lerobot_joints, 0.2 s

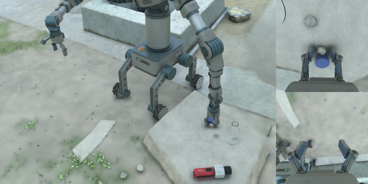R joints 59 57 -42 101 61 -89 31, 528 -368 456, 0 0 -100, 0 -100 0, 96. L joints 46 54 -118 54 67 6 72, 155 545 109, -1 0 -100, 54 -84 0, 50. Torso joints 41. Base. Camera 1340 1121 1421, -55 -55 -63, -68 73 -5
{"right_j1.pos": 59.4, "right_j2.pos": 57.3, "right_j3.pos": -42.0, "right_j4.pos": 101.4, "right_j5.pos": 61.5, "right_j6.pos": -89.1, "right_j7.pos": 31.4, "right_grip.pos": 100, "left_j1.pos": 46.5, "left_j2.pos": 54.3, "left_j3.pos": -118.0, "left_j4.pos": 53.7, "left_j5.pos": 67.2, "left_j6.pos": 6.0, "left_j7.pos": 71.8, "left_grip.pos": 52, "t1.pos": 40.8, "forward.pos": 0.0, "left.pos": 0.0, "turn_left.pos": 0.0}

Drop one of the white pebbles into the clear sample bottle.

{"right_j1.pos": 59.5, "right_j2.pos": 57.3, "right_j3.pos": -42.0, "right_j4.pos": 101.4, "right_j5.pos": 61.5, "right_j6.pos": -89.1, "right_j7.pos": 31.4, "right_grip.pos": 100, "left_j1.pos": 46.7, "left_j2.pos": 54.2, "left_j3.pos": -118.6, "left_j4.pos": 53.6, "left_j5.pos": 67.1, "left_j6.pos": 6.2, "left_j7.pos": 72.3, "left_grip.pos": 10, "t1.pos": 40.8, "forward.pos": 0.0, "left.pos": 0.2, "turn_left.pos": 0.0}
